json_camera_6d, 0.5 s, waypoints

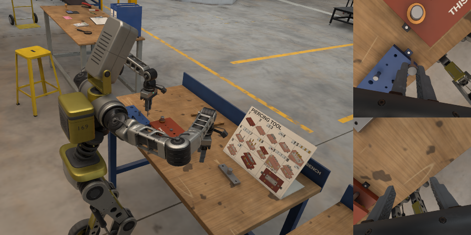R 110 169 1381, -10 85 52, 5 52 -85, 64. L -164 -54 1748, -10 85 52, -45 43 -79, 16. Base. Camera 1032, 10 -85 -51
{"right": {"position": [0.110, 0.169, 1.381], "rotation": [0.993, 0.062, 0.099, 0.052, 0.522, -0.851], "gripper": 0.064}, "left": {"position": [-0.164, -0.054, 1.748], "rotation": [0.887, 0.315, -0.338, -0.451, 0.425, -0.785], "gripper": 0.016}, "base": [0.000, 0.000, 0.000]}

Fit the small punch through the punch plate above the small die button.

{"right": {"position": [0.110, 0.169, 1.381], "rotation": [0.993, 0.062, 0.099, 0.052, 0.522, -0.851], "gripper": 0.064}, "left": {"position": [-0.060, -0.024, 1.677], "rotation": [0.889, 0.307, -0.338, -0.446, 0.421, -0.790], "gripper": 0.000}, "base": [-0.001, 0.000, 0.000]}
